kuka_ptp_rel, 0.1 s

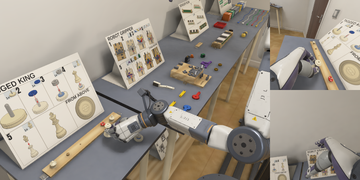R joints 86 44 -78 124 -145 69 -57, 575 -46 492, 39 65 -66, 91 -39 15, 96, tips 15 -12 123, 21 106 124, 4 106 125, -13 107 122, -28 104 102. L joints -8 29 -16 93 -39 -55 154, 519 418 71, 82 -1 -57, -1 -100 0, 1, tips 15 -36 124, 16 -60 125, 7 -45 63, -10 -42 56, -22 -41 52. Torso joints 905. Camera 81 928 719, 44 -69 -57, -83 -56 3

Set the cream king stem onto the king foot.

R: PTP_REL {A1 -0.05, A2 0.03, A3 -0.02, A4 0.07, A5 -0.08, A6 0.00, A7 0.04}
L: PTP_REL {A1 -2.71, A2 -0.58, A3 -0.23, A4 2.65, A5 -1.84, A6 -1.28, A7 0.76}
L: GRIP(0.0)
